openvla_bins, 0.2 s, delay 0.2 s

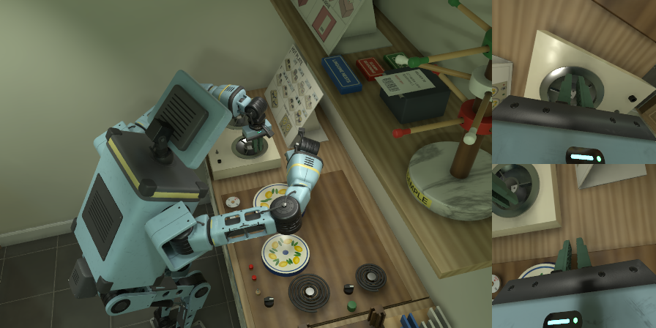R 198 -14 1869, -12 20 97, 96 -24 17, 12. L 48 -67 1938, 4 71 70, -91 32 -27, 11. Base. Camera 1420, -6 -71 -70

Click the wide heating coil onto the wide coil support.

128 128 128 128 128 128 27 128 128 128 128 128 128 25 120 110 114
